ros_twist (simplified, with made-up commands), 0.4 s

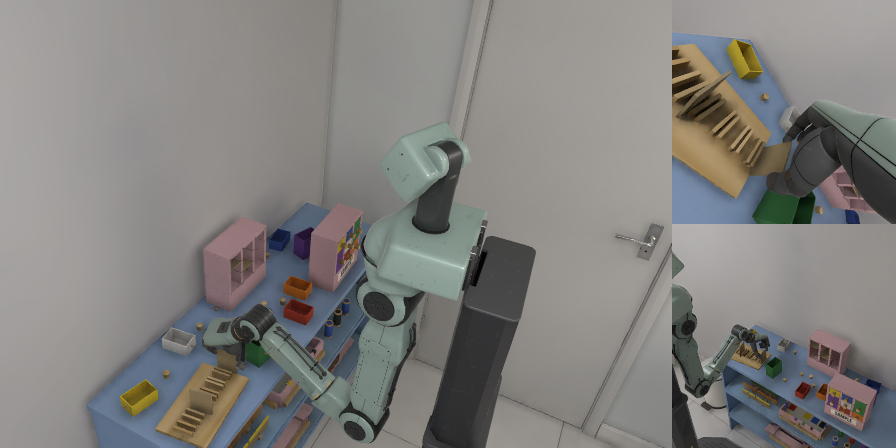R 532 -93 89, 2 -34 -94, 100 7 0, 36, tips 20 18 149, 19 94 150, 8 53 77, -14 50 70. Base. Camera -113 918 1375, 27 -77 -57, -92 -38 8

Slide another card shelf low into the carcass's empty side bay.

twist: {linear: {x: 0.009, y: -0.027, z: 0.088}, angular: {x: 0.15, y: -0.09, z: -0.11}}
gripper: {position: 0.021}
thumb: {thumb_x: 0.000, thumb_y: 0.000, thumb_z: 0.000}
index: {index_x: 0.000, index_y: 0.000, index_z: 0.000}
middle: {middle_x: 0.000, middle_y: 0.003, middle_z: -0.002}
ring: {ring_x: 0.000, ring_y: 0.002, ring_z: -0.004}
cmd_vel: {linear: {x: 0.000, y: 0.000}, angular: {z: 0.000}}
